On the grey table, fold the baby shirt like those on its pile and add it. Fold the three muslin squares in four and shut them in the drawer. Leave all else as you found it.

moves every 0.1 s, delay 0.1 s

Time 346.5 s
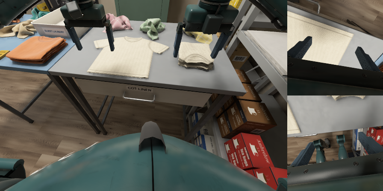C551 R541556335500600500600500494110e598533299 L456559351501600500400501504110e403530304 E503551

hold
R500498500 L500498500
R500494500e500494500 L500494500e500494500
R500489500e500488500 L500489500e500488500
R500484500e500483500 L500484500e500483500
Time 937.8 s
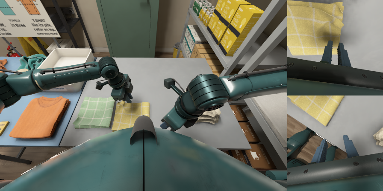C553 R521602296479597514570505571040e608544296 L483622334526596506515490598014e402561298 E500553

L500509499
L499510499500500500503
L499510499
L498510500500500500495
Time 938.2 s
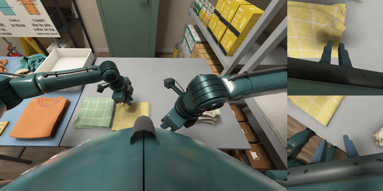C553 R521602296479597514570505571040e608544296 L483626333526596506515490598017e402563297 E500553

L498510500
L497509499
L497506499
L497504500
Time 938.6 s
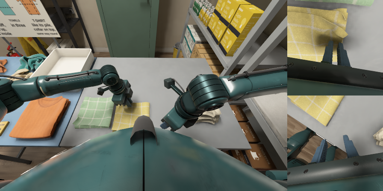C553 R521602296479597514570505571040e608544296 L482629333526596506515490598012e402565296 E500553

L496503500
L495502500
L494501500
L493501500
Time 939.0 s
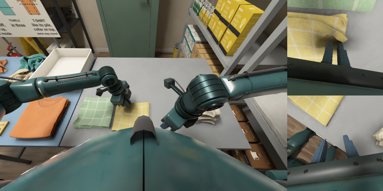C553 R521602296479597514570505571040e608544296 L479630333526596506515490598012e400565295 E500553

L492501500
L491501500
L491500500
L491500501
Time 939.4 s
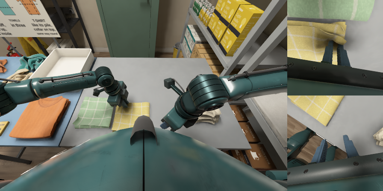C553 R521602296479597514570505571040e608544296 L475631333526596506515490598012e398564293 E500553

L491500501
L492500500
L492500500
L492500501
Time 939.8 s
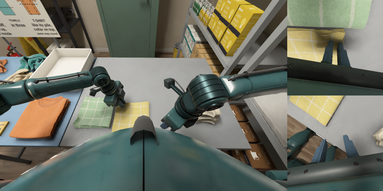C553 R521602296479597514570505571040e608544296 L472631334526596506515490598012e395564292 E500553

L492500501
L492500500
L492500500
L492500500
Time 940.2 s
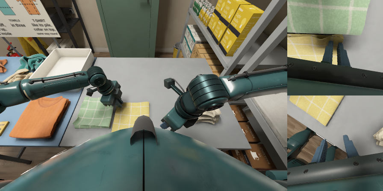C553 R521602296479597514570505571040e608544296 L469631334526596506515490598012e393563290 E500553

L492500500
L493500500
L494500501
L495500501
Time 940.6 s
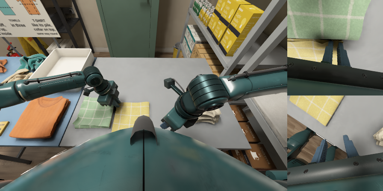C553 R521602296479597514570505571040e608544296 L465631334526596506515490598012e391563289 E500553

L496499501
L496497501500500500504
L496493501
L497489501
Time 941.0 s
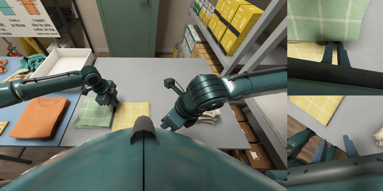C553 R521602296479597514570505571040e608544296 L464629334526596506515490598016e390562288 E500553

L498486501500500500497e497491501
L499486501e497489502
L499486501500501501503e498492502
L500487500501503502511
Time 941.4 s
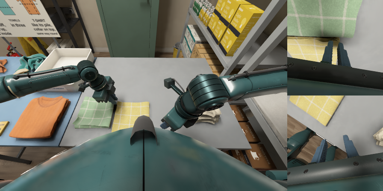C553 R521602296479597514570505571040e608544296 L463623334525597506516490598014e389558288 E500553

L501486501502506504500
L502486502503509506506
L503485502503513507500
L503485502504515508505
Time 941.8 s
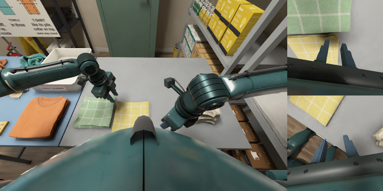C553 R521602296479597514570505571040e608544296 L464616335519598507530488595030e391555291 E500553

L503485502505515509500
L504486501505515510505
L503487502505515510500
L503488501504514509506
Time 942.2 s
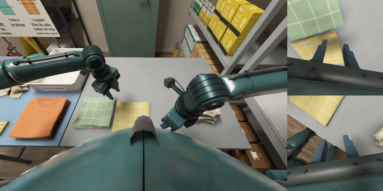C553 R521602296479597514570505571040e607544296 L465610336507599511552487585040e395551296 E500553

L502490501503511507500
L502492501502509505500
L501496501501505503500
hold
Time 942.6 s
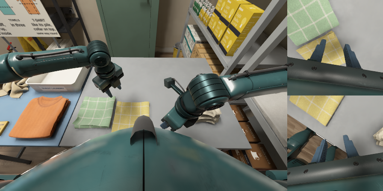C553 R521602296479597514570505571040e607544296 L466607336500599514564489576046e398548298 E500553

hold
B497501500
B488502500
B476503500
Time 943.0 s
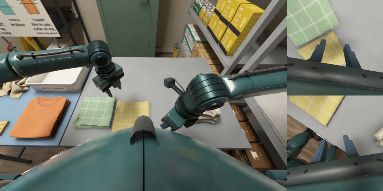C553 R521602296479597514570505571040e607544295 L466607336500599513564490577046e398548298 E500553

B463505500
B452507500
B444508500
B439509500
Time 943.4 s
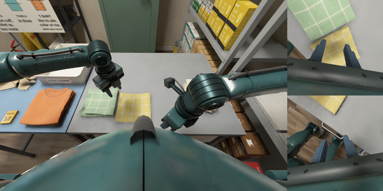C553 R521602296479597514570505571040e608544299 L466607336500599514563490577046e398548302 E500553

B437509500
B438508501
B441508501
B448507500
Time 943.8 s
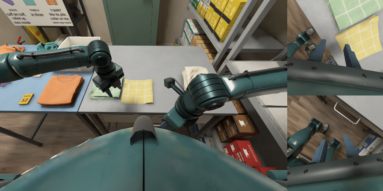C553 R521602297479597514570505571040e608544299 L466607336500599514563489577046e398548302 E500553

B456506500
B467505500
B479503500
hold
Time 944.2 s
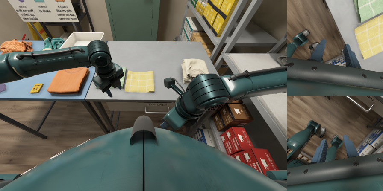C553 R521602297479597514570505571040e608544297 L466607336500599514563489577046e398548300 E500553

L500501501500500500500
hold
L500500500
hold
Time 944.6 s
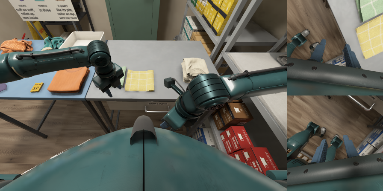C553 R521602296479597514570505571040e608544296 L466607336500599514563489577046e398548298 E500553

hold
hold
R500505503502498498503
R500510505505495496500
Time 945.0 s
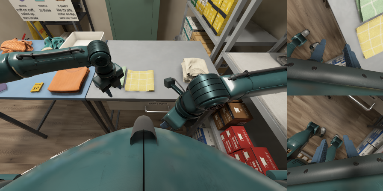C553 R521603297480597516569502573043e607544296 L466607336500599514563489577046e398548298 E500553

R499515507507493495495
R499517508508492495494
R499518509509492494500
R500519510510491493500
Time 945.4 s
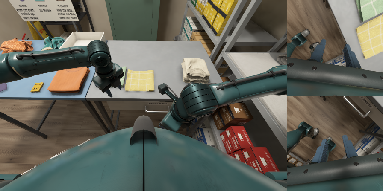C553 R521610300485596524561490579037e602547299 L466607336500599514563489577046e398548298 E500553

R500520510511490493500
R499521511511490493500
R499522511511490493500
R499522512511491493497
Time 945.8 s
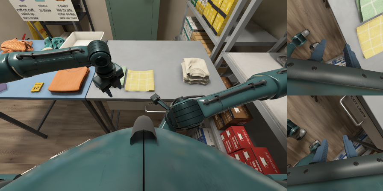C553 R521619305491592537546471584037e597552302 L466607336500599514563489577046e398548298 E500553

R500522512510491493507e486508506
R500520512510491493500
R500519513509491494500
R500518512508493494500
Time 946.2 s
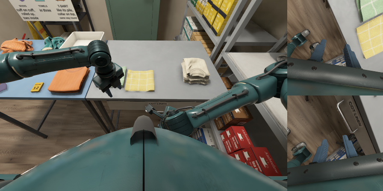C553 R521628310494587550531454583034e591556304 L466607336500599514563489577046e398548298 E500553

R500518513508494494500
R499517514507494495500
R499517515507495495500
R500517517507495494497
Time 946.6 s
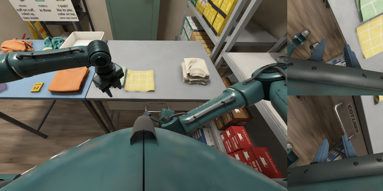C553 R520636317497580560518442579034e587559305 L466607336500599514563489577046e398548298 E500553

R500516518507495494507e487504504
R500516518507495495500e488505503
R500515517507496495500e495512498
R500515516506496495500e499517494
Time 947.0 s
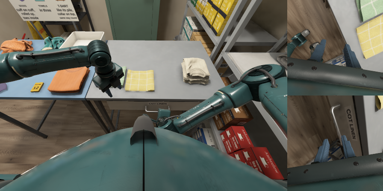C553 R521643325499574568508433574031e583563306 L466607336500599514563489577046e398548298 E500553

R500513516505496496500e497512496
R500512515505497497497e498511496
R500510512504497497500e498509497
R500508509503498497500
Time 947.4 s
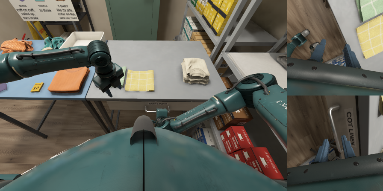C553 R521648330499570572501428570028e582568304 L466607336500599514563489577046e398548298 E500553

R500504505502499499500
hold
hold
R500500500
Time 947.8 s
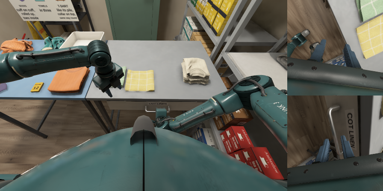C553 R521649332499568573500427568028e581569304 L466607336500599514563489577046e398548298 E500553

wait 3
R500504505
R499509509e501508496
R499512512e503512493
R501512513e501510494
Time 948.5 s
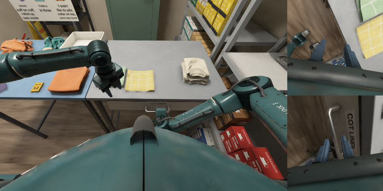C553 R520651334500568573500427568028e582572303 L466607336500599514563489577046e398548298 E500553

R500511513
R499509510
R500505505
hold
